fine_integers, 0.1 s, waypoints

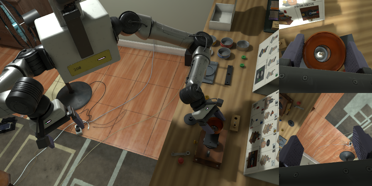R 521 -168 587, 18 19 -96, 4 -98 -18, 94. L 574 370 252, 72 27 -64, 36 -93 0, 74. Camera 980 -41 1202, -60 17 -78, 42 90 -14
52132,-16827,58708,-29402,-313,-2777,9400,57403,36981,25229,-26709,-4948,-12494,7361

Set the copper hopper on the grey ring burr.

52155,-16828,58722,-29406,-254,-2786,9400,57417,36985,21609,-26582,-5166,-12409,6359
